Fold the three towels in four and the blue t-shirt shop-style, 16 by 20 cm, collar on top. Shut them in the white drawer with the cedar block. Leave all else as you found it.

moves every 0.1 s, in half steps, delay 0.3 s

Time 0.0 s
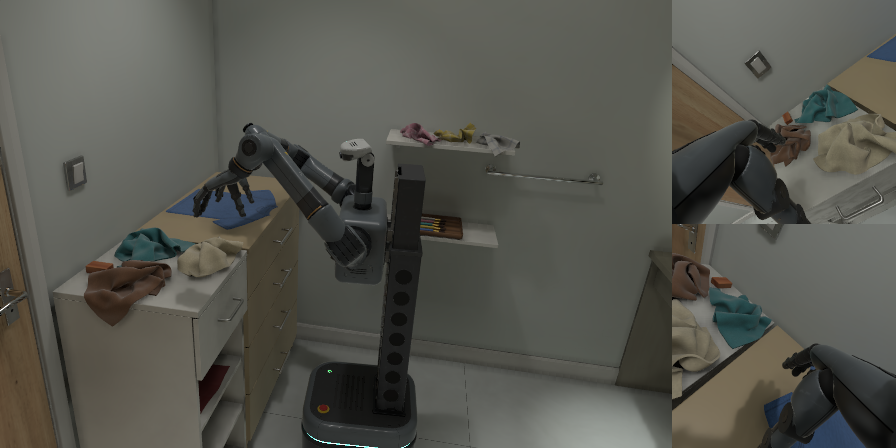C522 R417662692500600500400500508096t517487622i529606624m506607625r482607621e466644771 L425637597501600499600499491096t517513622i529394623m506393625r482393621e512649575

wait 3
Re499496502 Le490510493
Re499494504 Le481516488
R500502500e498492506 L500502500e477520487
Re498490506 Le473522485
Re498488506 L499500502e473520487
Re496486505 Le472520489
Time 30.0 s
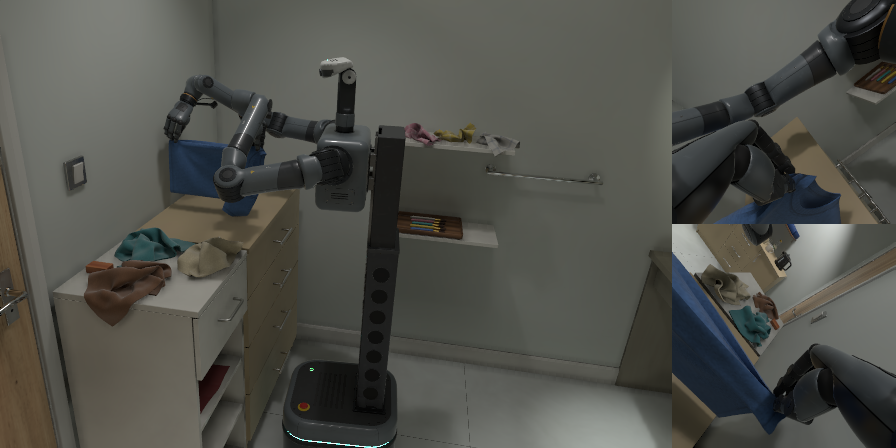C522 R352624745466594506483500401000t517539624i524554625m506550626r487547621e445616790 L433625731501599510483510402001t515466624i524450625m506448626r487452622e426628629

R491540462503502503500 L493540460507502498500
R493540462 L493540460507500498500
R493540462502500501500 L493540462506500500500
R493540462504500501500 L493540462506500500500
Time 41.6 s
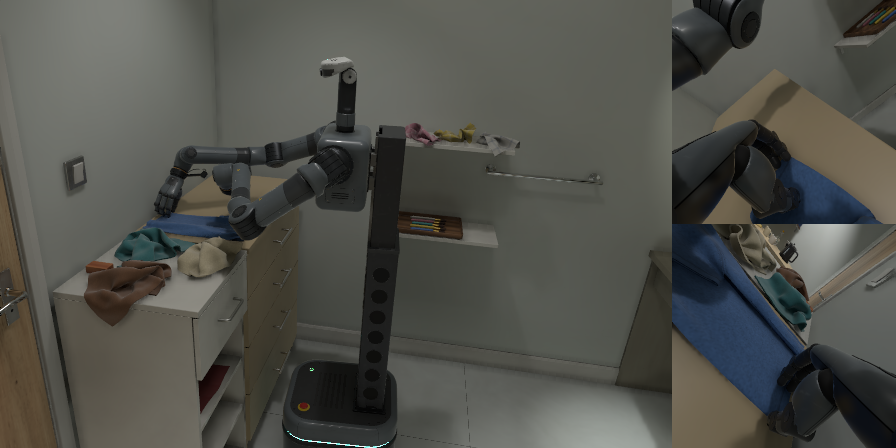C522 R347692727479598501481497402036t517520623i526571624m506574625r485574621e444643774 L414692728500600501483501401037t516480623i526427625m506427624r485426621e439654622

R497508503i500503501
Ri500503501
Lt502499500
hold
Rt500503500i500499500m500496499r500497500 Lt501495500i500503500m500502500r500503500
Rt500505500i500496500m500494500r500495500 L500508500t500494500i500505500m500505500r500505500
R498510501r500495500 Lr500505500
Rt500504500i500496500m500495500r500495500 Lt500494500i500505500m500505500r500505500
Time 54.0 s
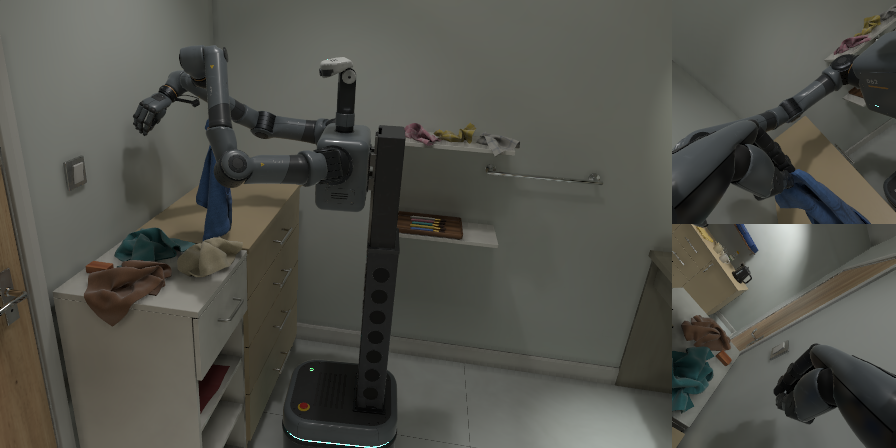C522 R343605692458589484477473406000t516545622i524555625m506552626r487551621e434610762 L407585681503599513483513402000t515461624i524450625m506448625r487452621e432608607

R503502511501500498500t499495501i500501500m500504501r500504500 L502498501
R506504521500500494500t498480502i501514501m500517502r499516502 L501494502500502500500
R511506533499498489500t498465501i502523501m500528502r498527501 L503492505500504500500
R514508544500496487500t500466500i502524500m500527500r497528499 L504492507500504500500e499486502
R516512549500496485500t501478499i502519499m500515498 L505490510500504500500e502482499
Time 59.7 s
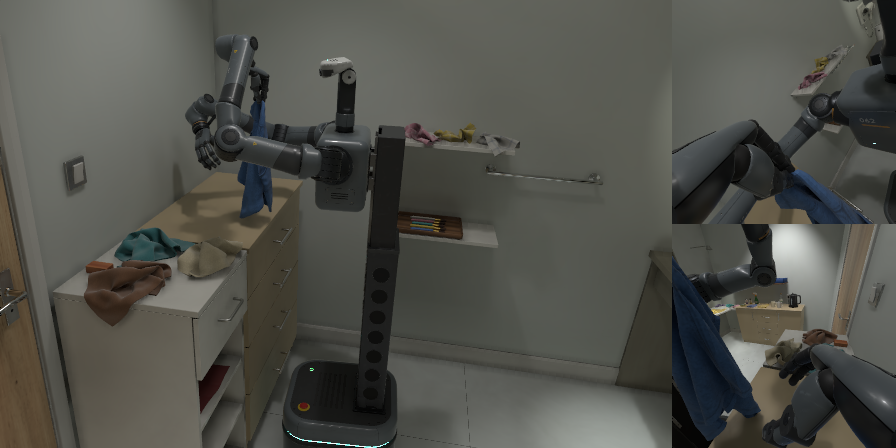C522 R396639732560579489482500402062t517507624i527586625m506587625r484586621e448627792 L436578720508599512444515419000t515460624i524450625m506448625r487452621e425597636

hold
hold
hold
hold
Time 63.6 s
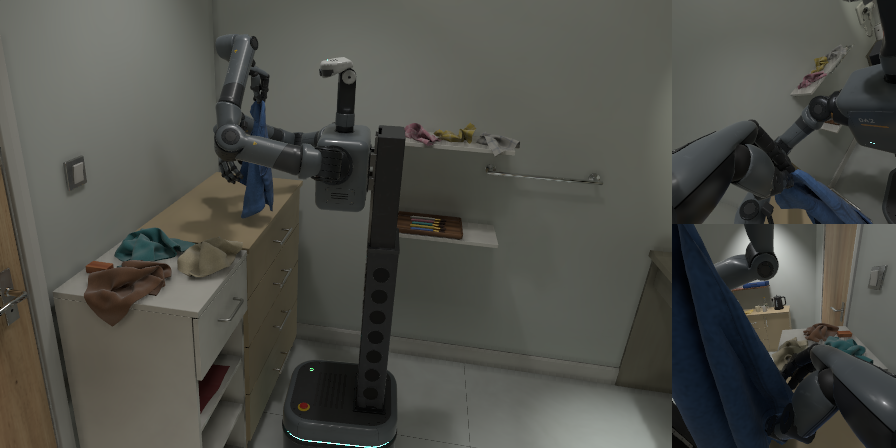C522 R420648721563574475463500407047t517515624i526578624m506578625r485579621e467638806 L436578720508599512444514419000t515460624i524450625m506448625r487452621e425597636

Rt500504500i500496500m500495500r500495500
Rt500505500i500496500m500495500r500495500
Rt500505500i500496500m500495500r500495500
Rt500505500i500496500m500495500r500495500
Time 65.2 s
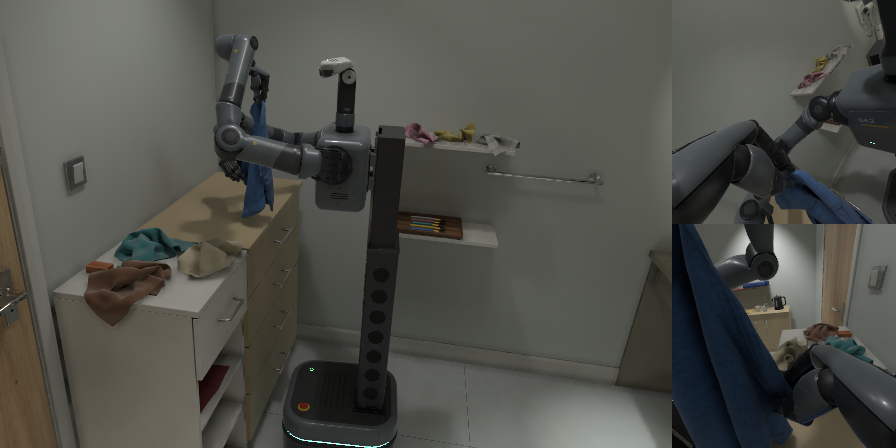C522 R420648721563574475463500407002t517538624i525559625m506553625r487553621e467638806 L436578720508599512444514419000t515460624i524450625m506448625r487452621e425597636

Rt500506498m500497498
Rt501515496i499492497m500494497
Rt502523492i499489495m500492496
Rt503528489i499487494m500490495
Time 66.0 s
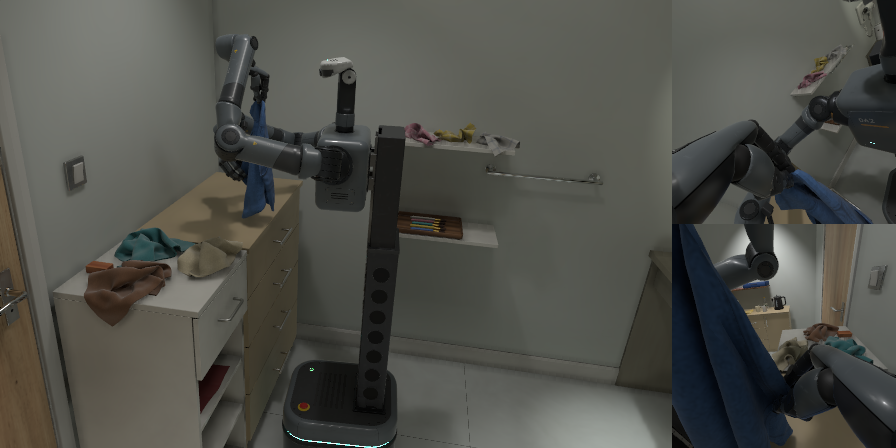C522 R420648721563574475463500407000t516537625i524553625m506553627r487548621e467638806 L436578720508599512444514419000t515460624i524450625m506448625r487452621e425597636

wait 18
R494496500501500502500
R487490502503498505500
R480486504503498509500
R475484505503498509500
R471480506503496511500
R469480507505496512500
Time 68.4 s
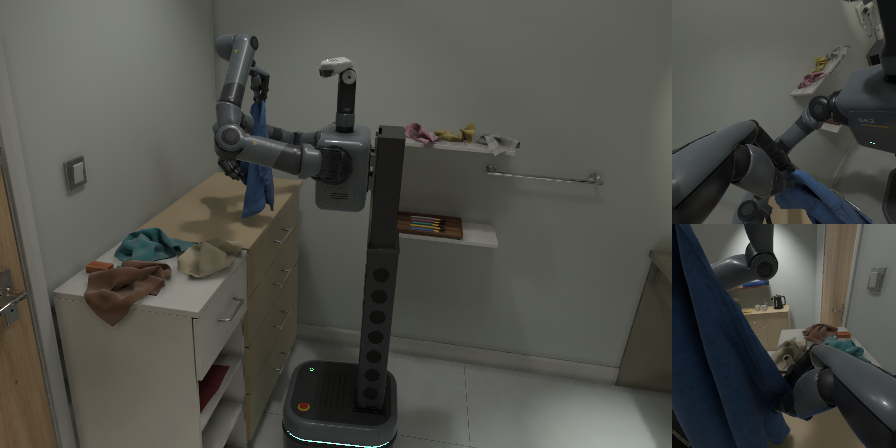C522 R418647721562575476464500407000t516538625i524553625m506553627r487548621e466637806 L436578720508599512444514419000t515460624i524450625m506448625r487452621e425597636

R469480507505496512500
R470478508505496512500e480478490
R473480506505496512500e482480490
R475484505503498509500e484482491
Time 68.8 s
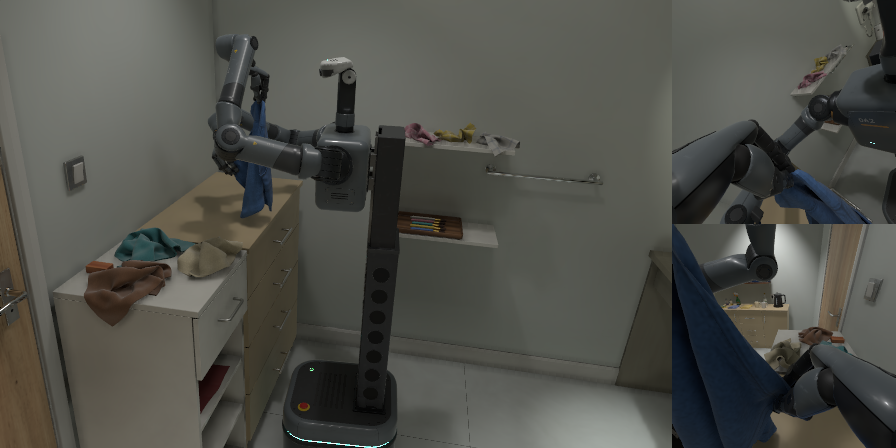C522 R413644722556580479466499406000t517538625i524553625m506553627r487548621e461635804 L436578720508599512444514419000t515460624i524450625m506448625r487452621e425597636

R482488503502498507500
R489490503502498507500
R493496502
hold
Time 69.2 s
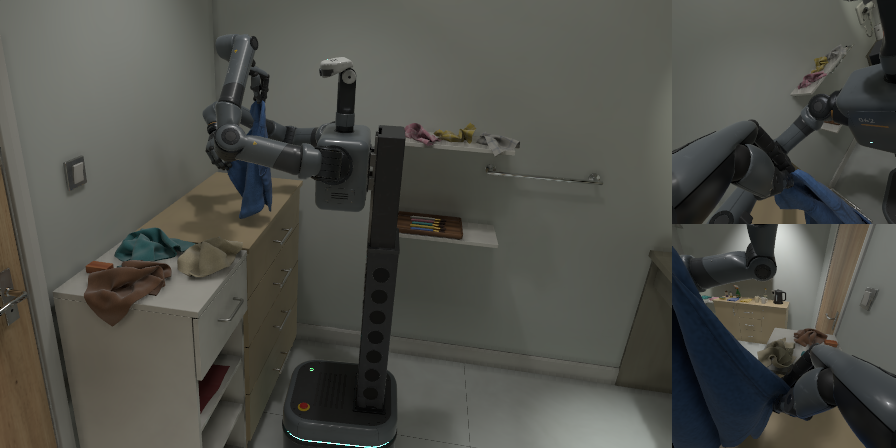C522 R406640724550585483468500405000t517538625i524553625m506553627r487548621e457631801 L436578720508599512444514419000t515460624i524450625m506448625r487452621e425597636

hold
hold
hold
hold
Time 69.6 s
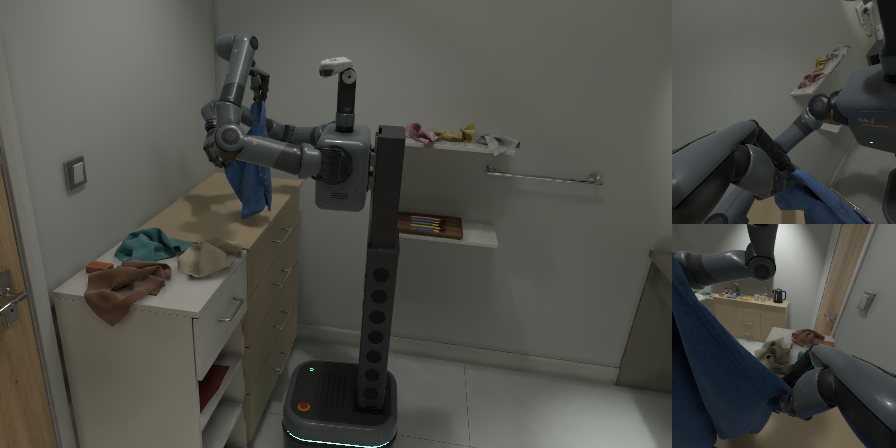C522 R404638725547587485469500405000t517538625i524553625m506553627r487548621e456629801 L436578720508599512444514419000t515460624i524450625m506448625r487452621e425597636

hold
R494496498499500502500 L499500498500498500500
R485492495500500506500 L494500492
R473488492501500511500 L490500486500496500500
R468486488500498513500 L488500484500494500500
R464482487502498515500 L487502481500492500500
R462480486501500517500 L486502479500492500500
R460480486501500517500 L486500479500492500500
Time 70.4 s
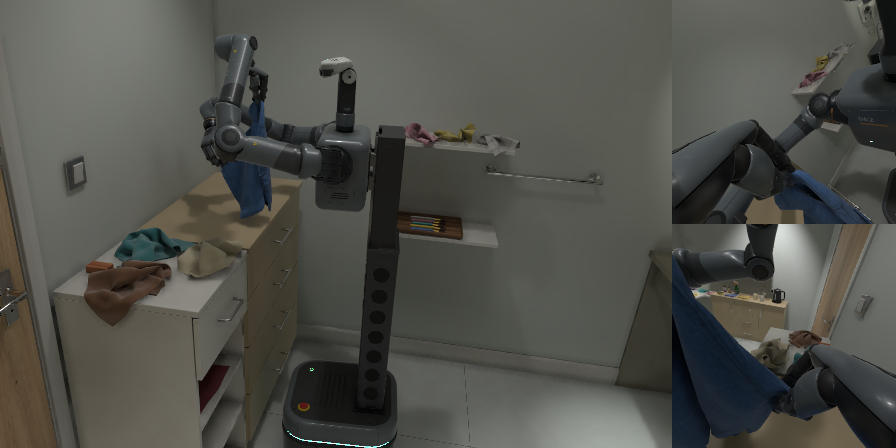C522 R400637724543589485469499405000t517538625i524553625m506553627r487548621e454629799 L435579719508599512445514418000t515460624i524450625m506448625r487452621e425597634

R460480486501500517500 L486500479500492500500
R463478484499500516500 L486500479500492500500
R463478484499500516500 L486500479500492500500
R463478484501498517500 L484500478500494500500e505500476
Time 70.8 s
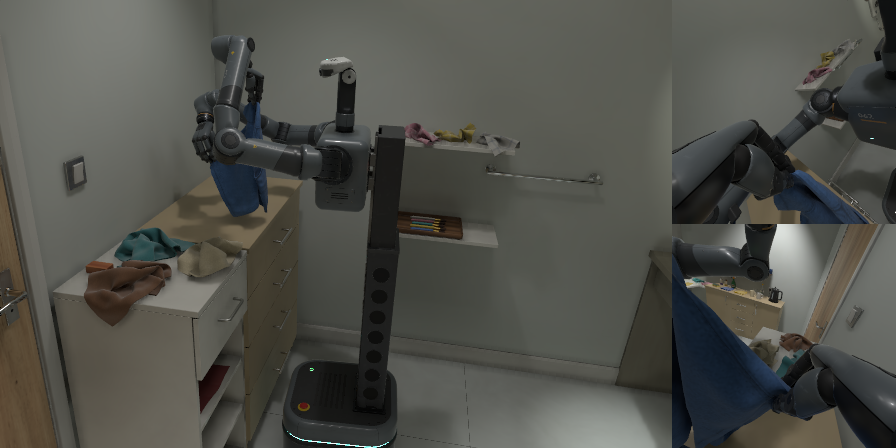C522 R392633721533593486471496404000t517538625i524553625m506553627r487548621e450626794 L432579714507599512450514414000t515460624i524450625m506448625r487452621e425599630

R465478483501498517500 L484502478500494500500
R465478483501500517500 L484502478500492500500
R465478483501500517500 L486500479500492500500
R466478481501500517500 L486500479500492500500
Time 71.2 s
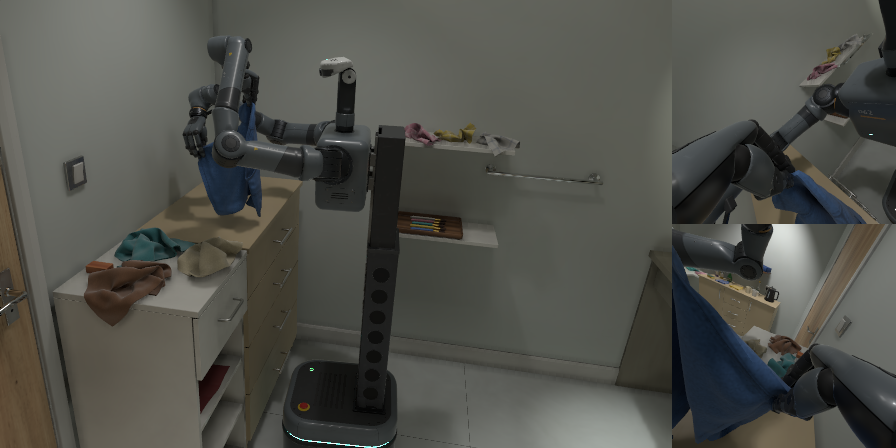C522 R384629718523596486472493404000t517538625i524553625m506553627r487548621e446622789 L429579710506599513455514412000t515460624i524450625m506448625r487452621e426599626

R465476483501500517500 L484502478500492500500
R468476482499500516500 L484500476500492500500
R470476480499500516500 L484500476500492500500
R470476480499502516500 L484500476500494500500
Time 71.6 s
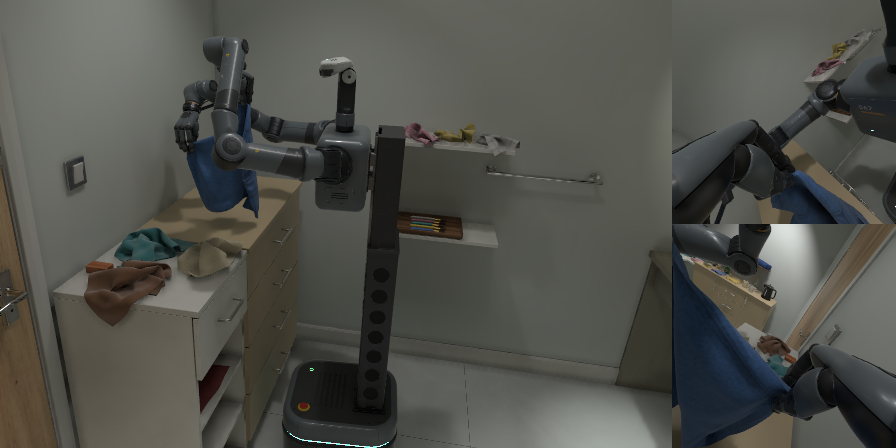C522 R374624714509599487474490404000t517538625i524553625m506553627r487548621e442619784 L425580705506599513460514409000t515460624i524450625m506448625r487452621e427600621

R469476480499502516500 L484502476499494502500
R469474480499502516500 L484502476499492502500
R470476480497504516500 L484500476500492500500
R471474479497504516500 L485500474500492500500
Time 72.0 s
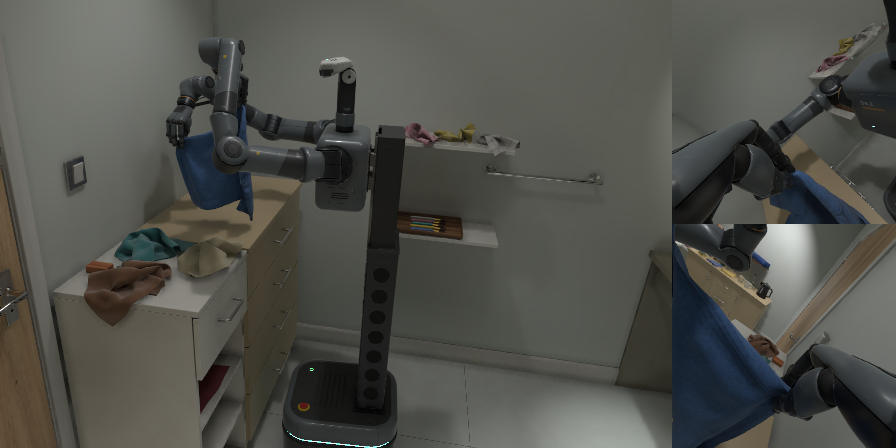C522 R367619709497599487475486404000t517538625i524553625m506553627r487548621e440615780 L421580700505599514465514407000t515460624i524450625m506448625r487452621e428601617

R471474479499502516500 L483502474500494500500
R472472477499502516500 L483502474500494500500m500513493
R472474477499502516500 L483500474498492499500
R472474477497502516500 L483500474498492499500
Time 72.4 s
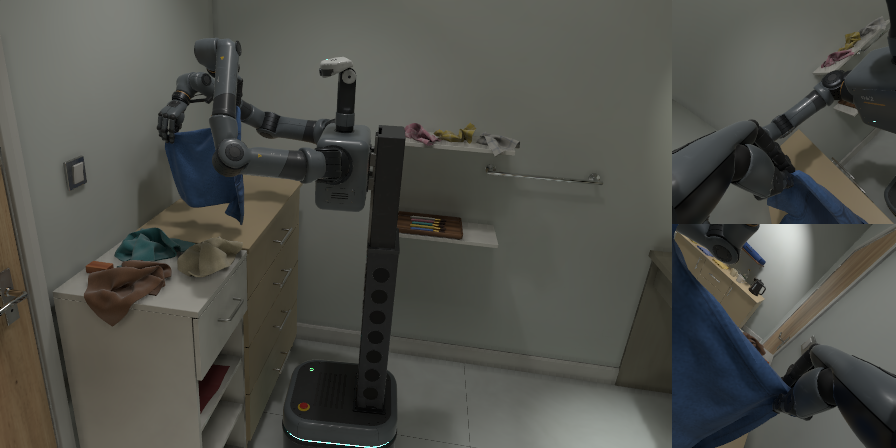C522 R361614706487598486475483405000t517538625i524553625m506553627r487548621e438612775 L418580695504599514470514406000t515460624i524450625m506447625r487452621e430602613

R474472477497502516500 L485500474500492500500
R474472475499504516500 L484500476500494500500
R474472475499504516500 L483500474500494500500
R476474476497502516500 L485502474500494500500
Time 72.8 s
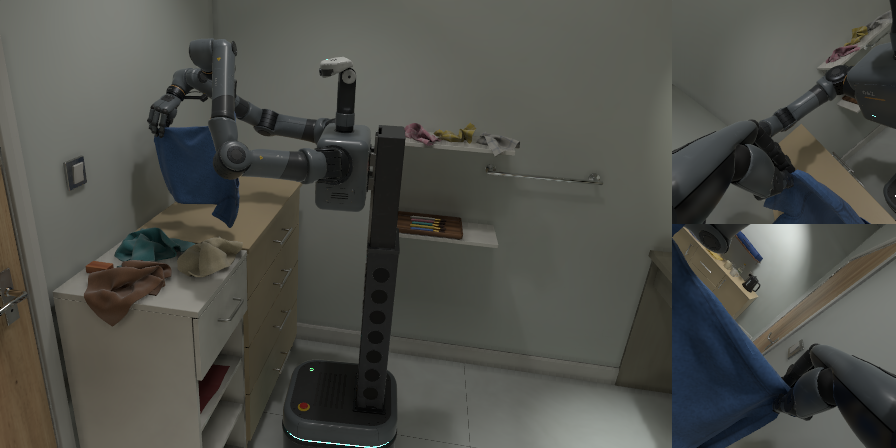C522 R353607700474595485476478405000t516538625i524553625m506553627r487548621e436609770 L414581689503599513476514404000t515460624i524450625m506448625r487452621e431603610

R481478481498502512500 L488502479500494500500
R486482485499502510500 L490500484
R490488491 L493500489500496500500
R495494496499500504500
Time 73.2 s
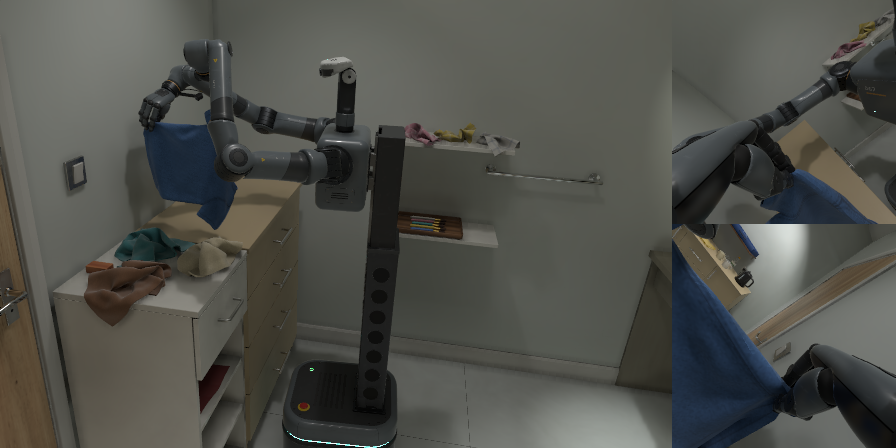C522 R347601694463591484477474406000t516538625i524553625m506553627r487548621e435606765 L410581683503599514481514403000t515460624i524450625m506448625r487452621e433604607

hold
hold
hold
hold
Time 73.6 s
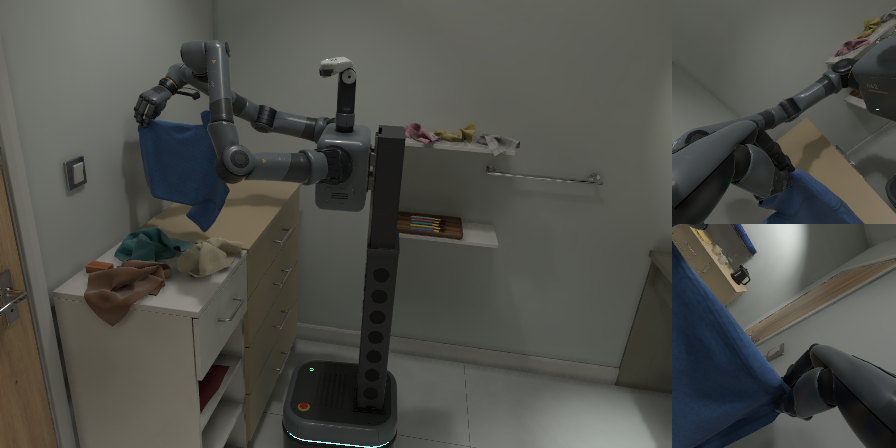C522 R344599692458590484477473407000t516538625i524553625m506553627r487548621e435604762 L409581680503599514484514402000t515460624i524450625m506448625r487452621e433604605

hold
hold
hold
L500498500
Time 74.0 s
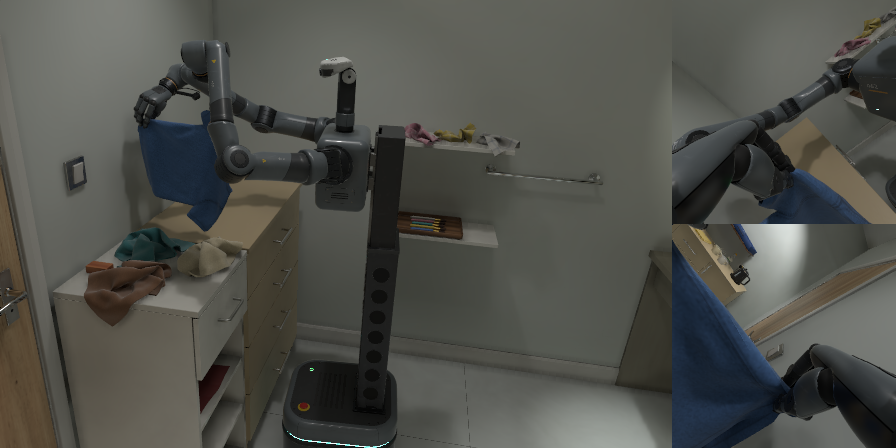C522 R344599692458589484477472407000t516538625i524553625m506553627r487548621e435604762 L409581681503599514484514402000t515460624i524450625m506448625r487452621e433604605

hold
hold
hold
hold
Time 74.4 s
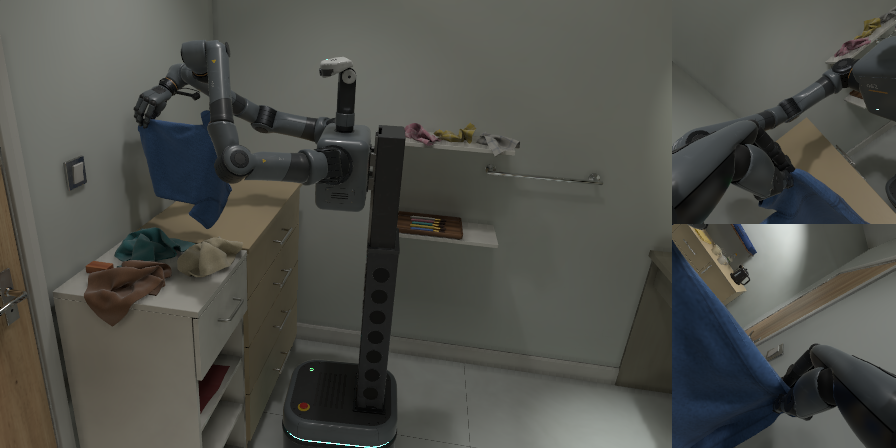C522 R344599692458589484477472407000t516538625i524553625m506553627r487548621e435604762 L409581681502599514484514402000t515460624i524450625m506448625r487452621e433604605

hold
hold
hold
hold
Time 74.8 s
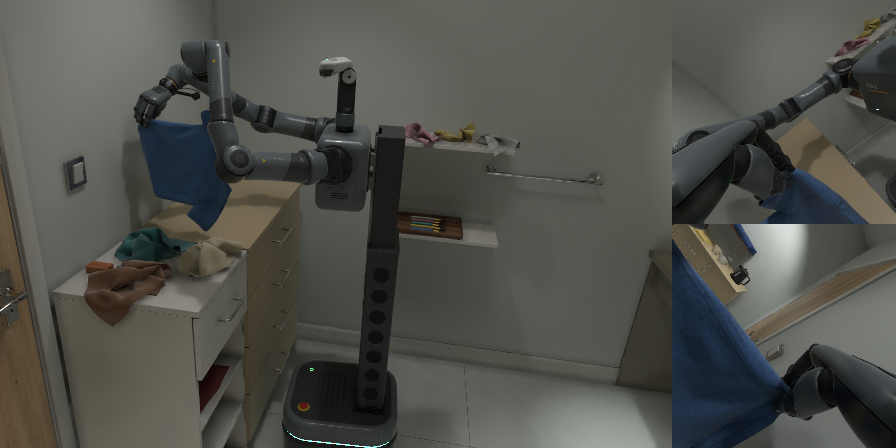C522 R344599692458589484477472407000t516538625i524553625m506553627r487548621e435604762 L408581681502599514484514402000t515460624i524450625m506448625r487452621e433604606

hold
hold
hold
hold
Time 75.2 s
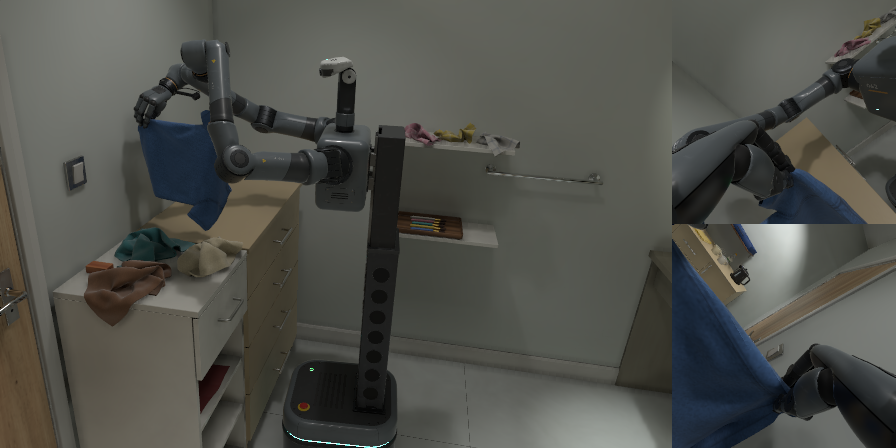C522 R344599692458589484477472407000t516538625i524553625m506553627r487548621e435604762 L408581681502599514484514402000t515460624i524450625m506448625r487452621e433604606

hold
hold
hold
hold
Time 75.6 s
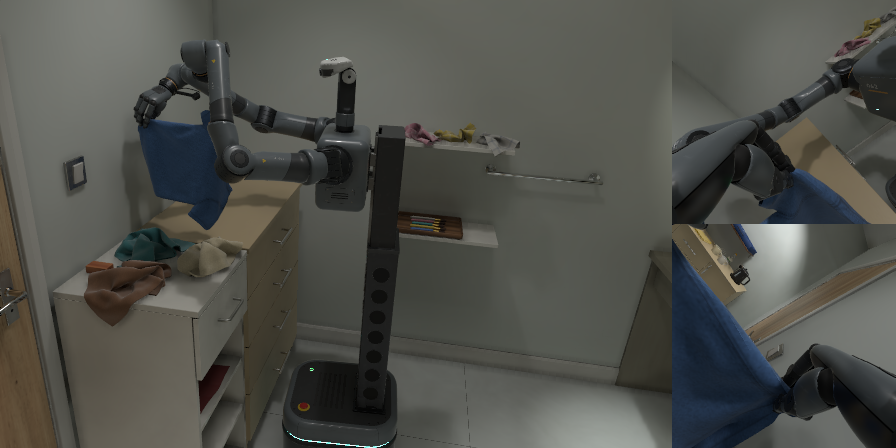C522 R344599692458589484477472407000t516538625i524553625m506553627r487548621e435604762 L408581681503599514484514402000t515460624i524450625m506448625r487452621e433604606

hold
hold
R502502501 L502502501
R501510504502500499500e502498507 L501512504
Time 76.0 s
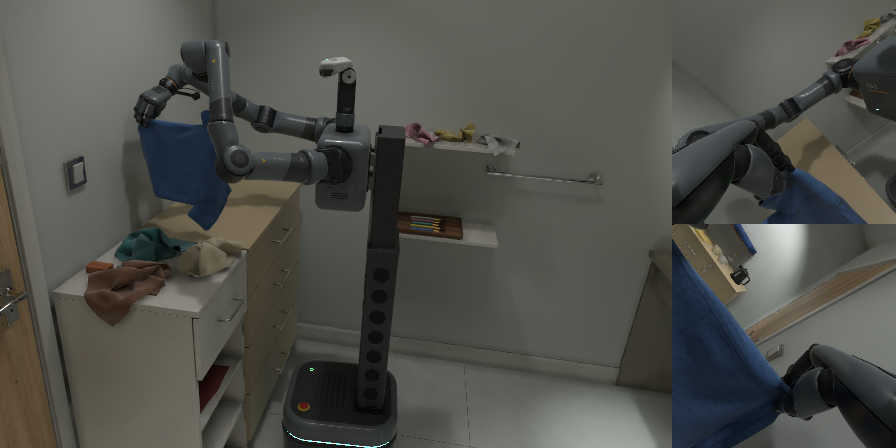C522 R344599692458589484477472407000t516538625i524553625m506553627r487548621e435604762 L408581681502599514484514402000t515460624i524450625m506448625r487452621e433604606

R499520510 L501522511
R499530516502500499500 L502534520
R501540523505500497500 L502542526e502520494
R501542530506500495500 L502544534499502502500e501516496
R503540532506500495500 L503544539e497516503
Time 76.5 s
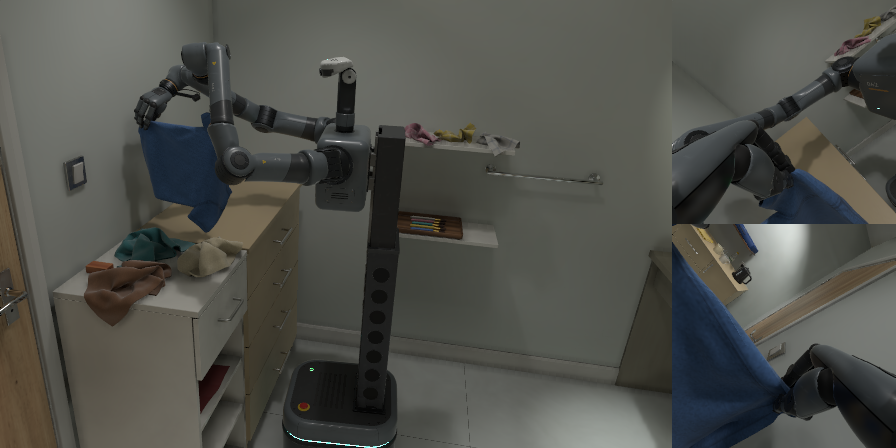C522 R344601693458590485477473406000t516538625i524553625m506553627r487548621e435605764 L409583682502599514483514402000t515460624i524450625m506448625r487452621e433606605

R503538537506498495500 L505540544498500499500e492516512
R505536539506498495500 L507538546
R505532544507498496500 L507536550498500501500
R505532544508500494500 L509534553
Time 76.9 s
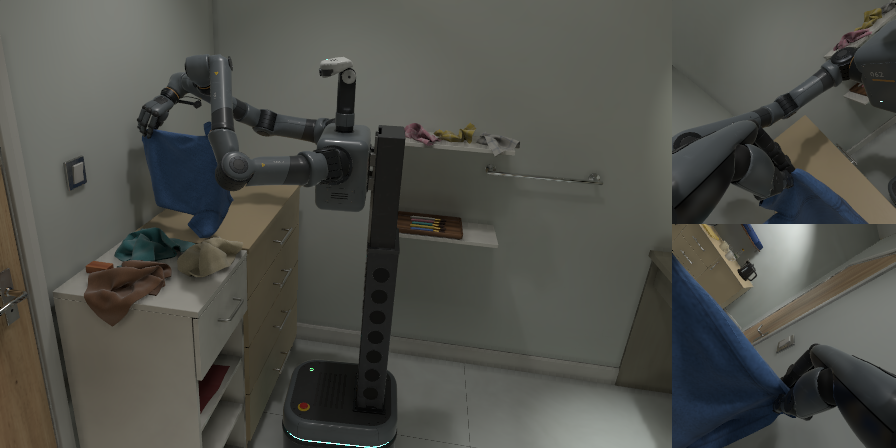C522 R344609698460591488477477406000t516538625i524553625m506553627r487548621e436609768 L409592687502599514483514402000t515460624i524450625m506448625r487452621e433610605

R507528544506500495500 L510532555
R507530546506498495500 L509534553
R505530545507498496500 L508534555498500501500
R505530544507498496500 L507534552
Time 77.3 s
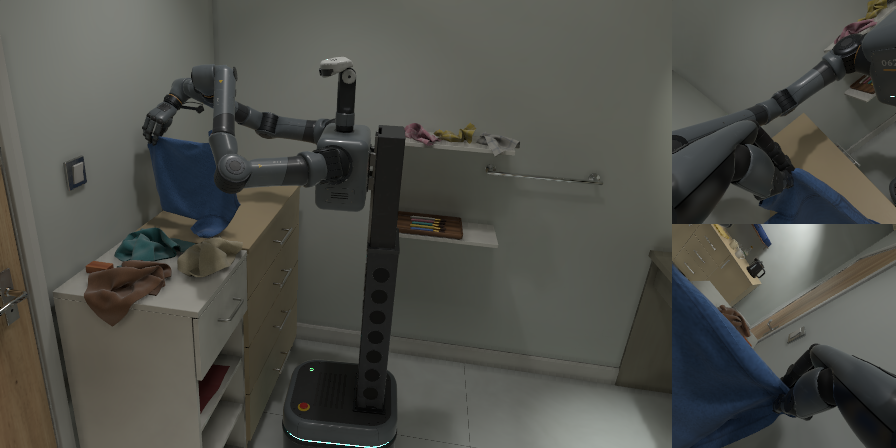C522 R345617707463593492477482404000t516538625i524553625m506553627r487548621e437613773 L410600698502599511482512402000t515460624i524450625m506448625r487452621e431613609

R507532544506498495500 L507536550
R505534544504500495500 L507536550
R506534542504500495500 L508538549
R505534544 L509538547
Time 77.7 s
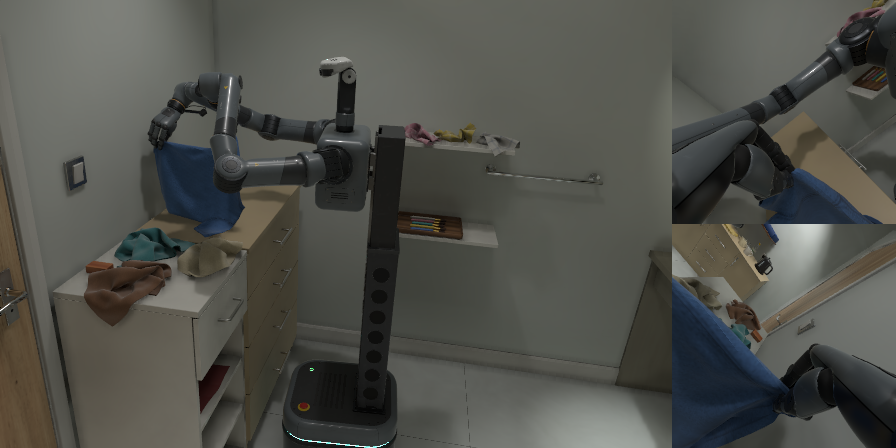C522 R347623717466594496478488403000t516538625i524553625m506553627r487548621e439616779 L412608710502599510482510402000t515460624i524450625m506448625r487452621e428615615

R505534544503500497500 L508538549
R505536544506500495500 L508538549
R505536544e514508523 L509538547
R506538542503498497500 L509540547
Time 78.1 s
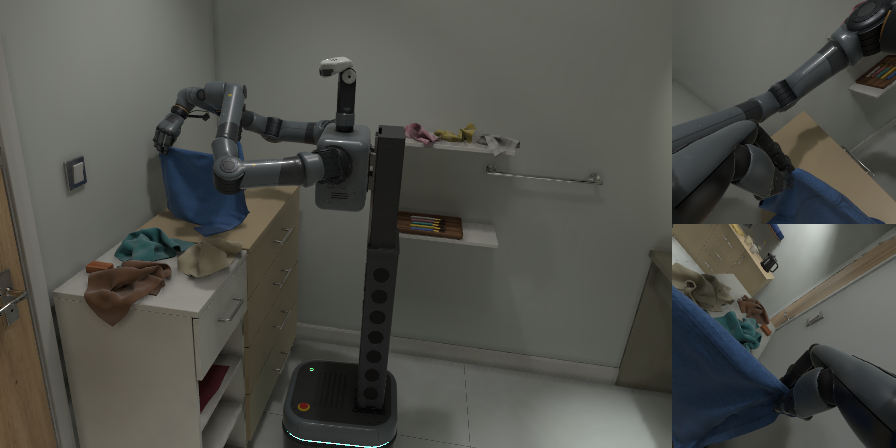C522 R348632728469595499478491403000t516538625i524553625m506553627r487548621e442619784 L414617722502599510482510402000t515460624i524450625m506448625r487452621e426618621

R507536544503498497500 L509540547
R505536544503500497500 L506538548
R505536544503500497500 L506538548
R506536542504500495500 L509540547
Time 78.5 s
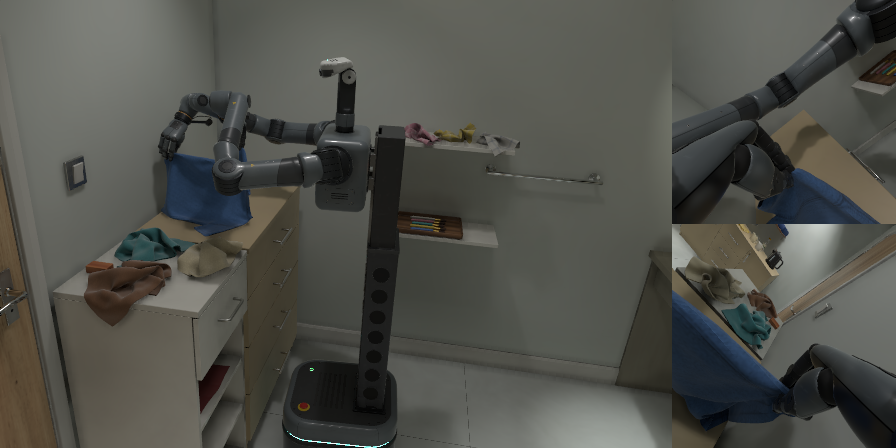C522 R349639736471596501478494403000t517538625i524553625m506553627r487548621e445622788 L415625731502599510482510402000t515460624i524450625m506448625r487452621e425621628

R507536544503500497500 L509540547e498504527
R507536544503498497500 L509538547e499506529
R506536542503498497500 L509538547
R506536542505500497500 L509540547
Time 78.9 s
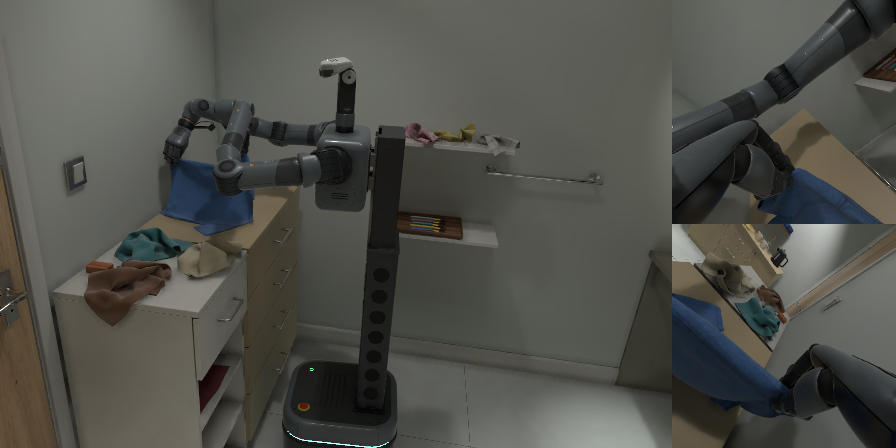C522 R350648747474597503479497402000t517538625i524553625m506553627r487548621e447625792 L417635743502599510482510402000t515460624i524450625m506448625r487452621e425624635

R507534544505500497500 L509540547
R507534544505500497500 L509538547502498501500
R508534542505500497500 L509538547504498499500
R508534542505500497500 L509540547504500499500
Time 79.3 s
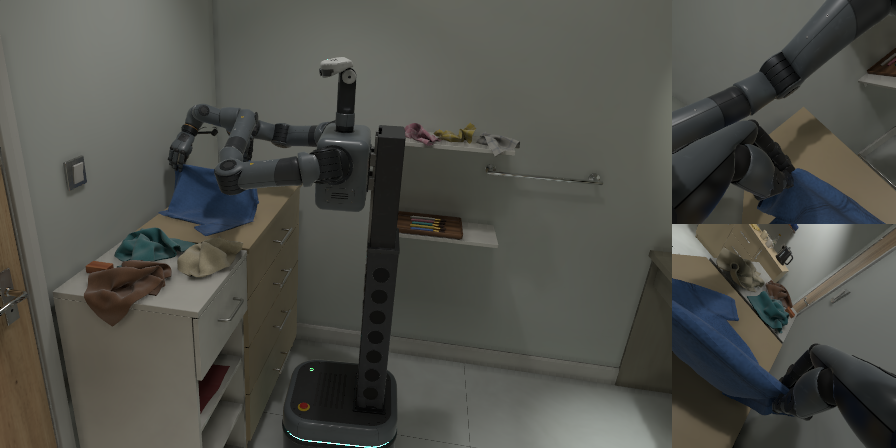C522 R352656756476597505479500402000t517538625i524553625m506553627r487548621e450627794 L418643754502599510482510402000t515460624i524450625m506448625r487452621e425626642

R508534542504498499500 L509538547
R508534542506498500500 L509538547504500501500
R508534542507500498500 L509540547
R506532542505500497500 L509538547
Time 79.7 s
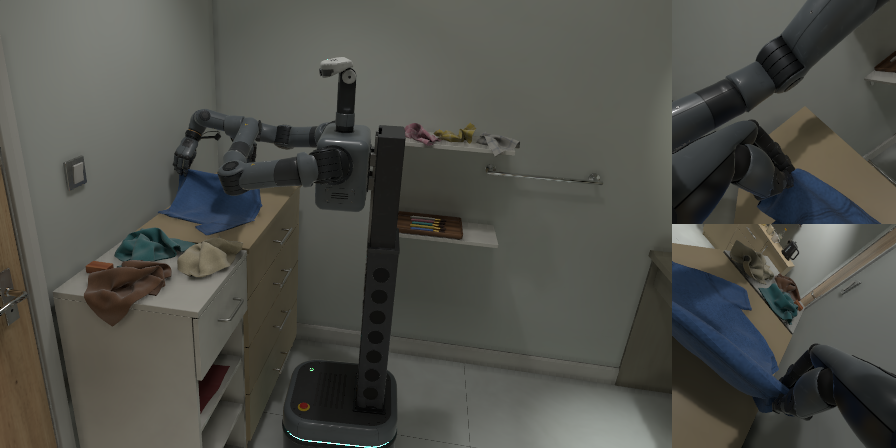C522 R354664766478597509479504402000t517538625i524553625m506553627r487548621e452629797 L420652764502599512483512402000t515460624i524450625m506448625r487452621e426629650

R506534542504500499500 L509538547504500499500
R508534542504500499500 L509538547
R508534542505500497500 L509540547
R508532542505500497500e503496505 L509538547504498501500
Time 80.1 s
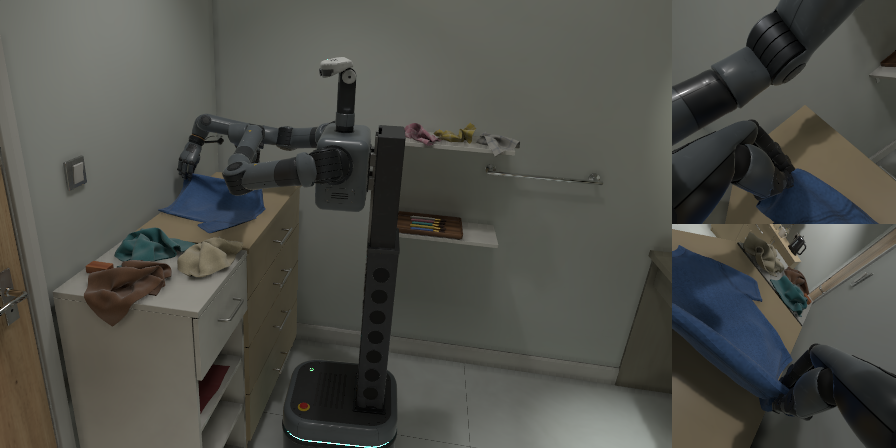C522 R355670775479597512480508402000t517538625i524553625m506553627r487548621e454631798 L422660773502599513483513402000t515460624i524450625m506448625r487452621e428632659

R507530538504500499500 L508534542
R505522533504500499500 L506528535e511492533
R506518523504498499500 L504520526502500501500e506484523
R504512516 L504516516e502488513
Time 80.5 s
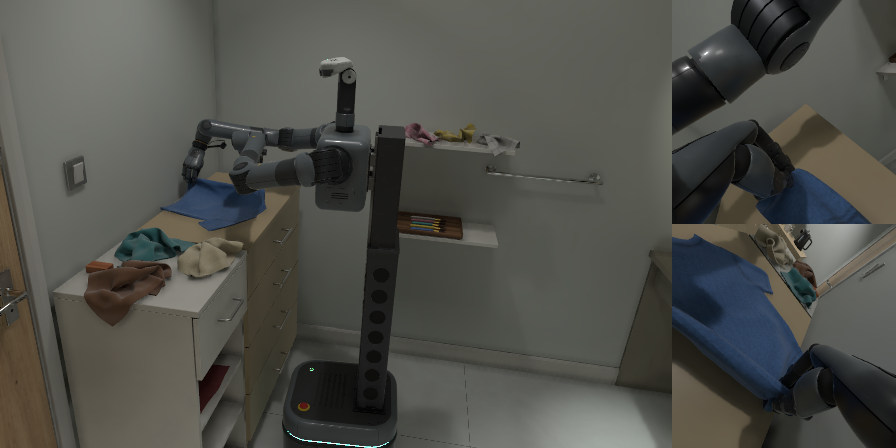C522 R357679785480597515481512403000t517538625i524553625m506553627r487548621e456632799 L424669785503599515483515403000t515460624i524450625m506448625r487452621e432634668

R501506509 L502508507e501494504
L501500502502500501500e500498500
R501500498
R501500498
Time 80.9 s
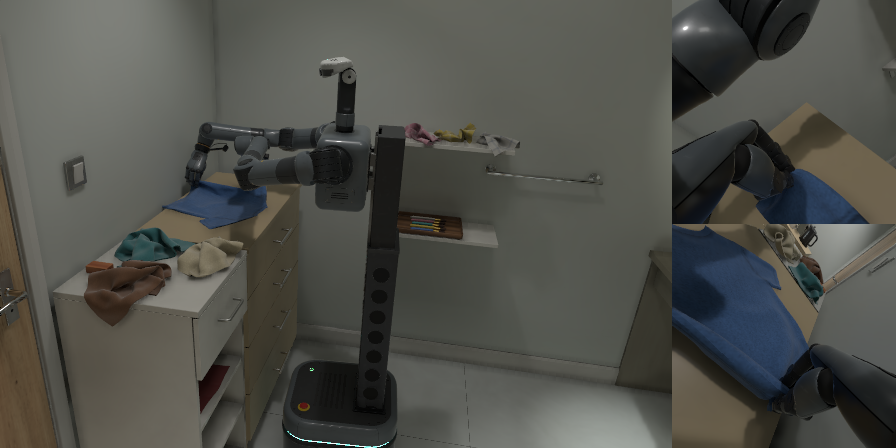C522 R358683791480596518482514403000t517538625i524553625m506553627r487548621e456632800 L425675791503599516483516403000t515460624i524450625m506448625r487452621e434632673

hold
hold
R504500501 L501504502502500499500
R506502502501500498500 L505508506e499496502
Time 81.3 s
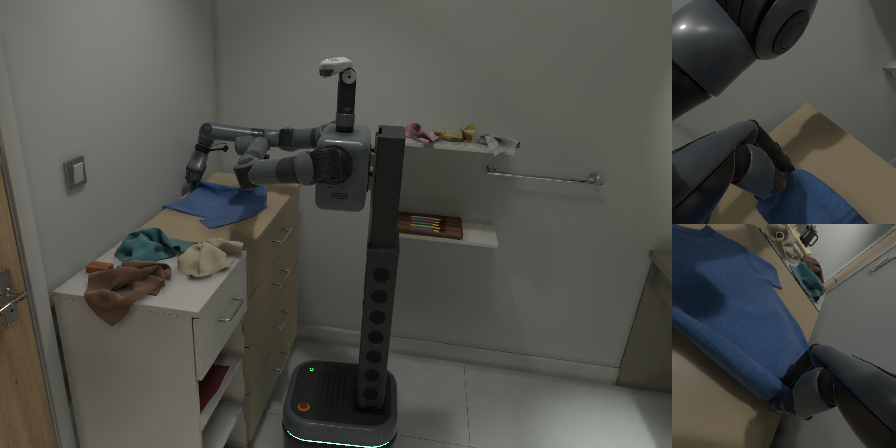C522 R358684791480596518482514403000t517538625i524553625m506553627r487548621e456632799 L425675792502599517483517403000t515460624i524450625m506448625r487452621e434632673

R510504503 L509512511504500499500e499490504
R512504502499502498500 L510514514507500498500e501496504
R515504505499502498500 L512516516509500499500e503500505
R515506505 L512518516509500499500e502496507
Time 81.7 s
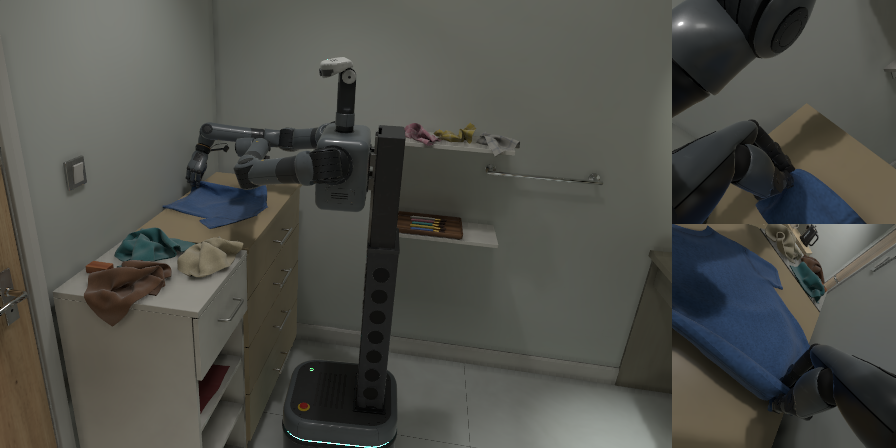C522 R359684792481596518482514403000t517538625i524553625m506553627r487548621e456632800 L426676793503598518483518403000t515460624i524450625m506448625r487452621e434632673

R515506505499500498500 L514520517509500499500e501490511
R515506505499500496500 L513520519509498499500e501486509
R515506505 L513518519509498497500e503490511
R515506505499500498500 L512518516509500497500e505494512
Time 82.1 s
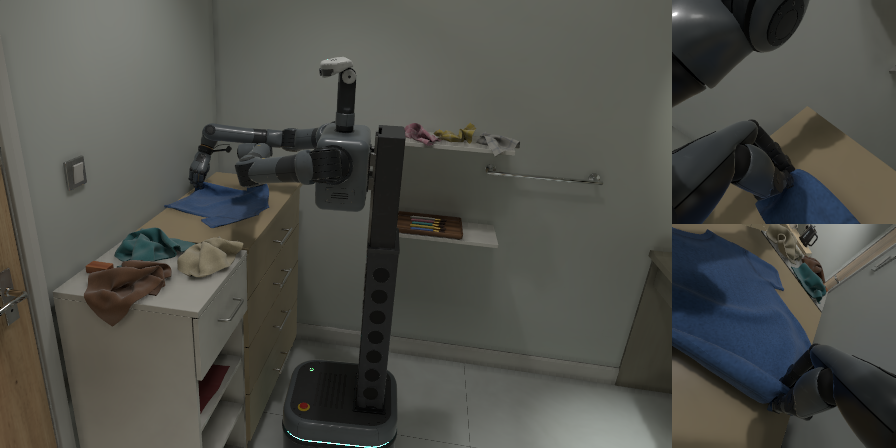C522 R362685792482597518481514403000t517538625i524553625m506553627r487548621e459633802 L428680797504597524483525405000t515460624i524450625m506448625r487452621e434631675

R513504504499500498500 L512516514509500499500e505498512
R512504502501500498500 L509514513506500500500e507502512
R510504501501500498500 L507512511504500499500e507500512
R506502502 L506508506504500499500e502494507
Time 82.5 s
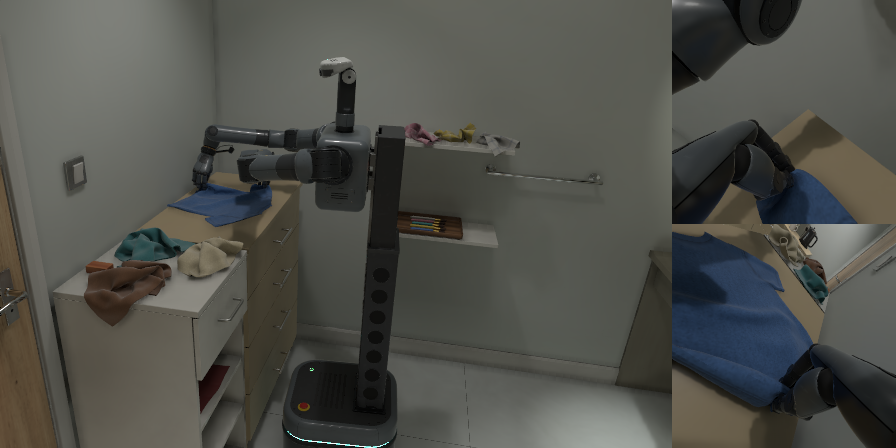C522 R365687794485597517481514403000t517538625i524553625m506553627r487548621e461634804 L431684801506595531484531406000t515460624i524450625m506448625r487452621e435629677

hold
hold
hold
hold
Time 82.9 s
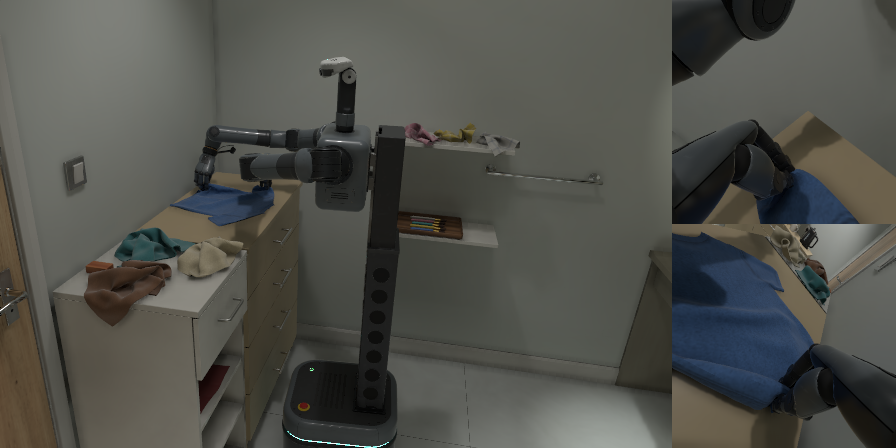C522 R367687794485597517481514403000t517538625i524553625m506553627r487548621e463634805 L432686803506594534484534407000t515460624i524450625m506448625r487452621e436628679

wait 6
Rt503525490i499487495m500490495r500501500
Rt501511495i500498498m500501497r499509501
Rt500490499i501515500m500516499r498522501
Rt500477499i502522500m500522500r498523500
Rt500474500i502520500m500518499r498521499
